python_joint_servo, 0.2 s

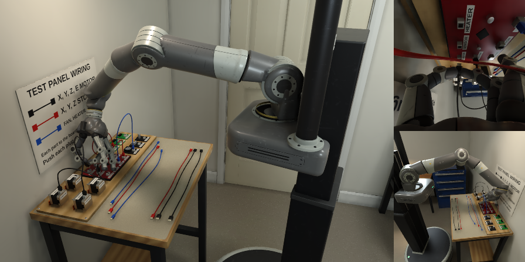R joints -26 72 -36 67 -81 -91 -13, 688 228 57, -17 53 -83, -97 -22 7, 4, tips 0 -16 159, 30 94 176, 0 12 161, -30 93 177. Torso joints 844. Base. Camera -155 898 694, 43 -78 -45, -88 -48 -1
arm.servo_j([-0.454, 1.261, -0.621, 1.175, -1.410, -1.584, -0.229])
arm.gripper.move(0.004)
arm.move_thumb(0.000, -0.016, 0.159)
arm.move_index(0.030, 0.094, 0.176)
arm.move_middle(0.000, 0.012, 0.161)
arm.move_ring(-0.030, 0.093, 0.177)
torso.move(0.844)
base.move(0.000, 0.000, 0.000)

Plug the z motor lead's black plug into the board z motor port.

arm.servo_j([-0.421, 1.279, -0.598, 1.154, -1.395, -1.604, -0.237])
arm.gripper.move(0.000)
arm.move_thumb(0.000, -0.008, 0.154)
arm.move_middle(0.000, 0.001, 0.155)
arm.move_ring(-0.030, 0.094, 0.176)
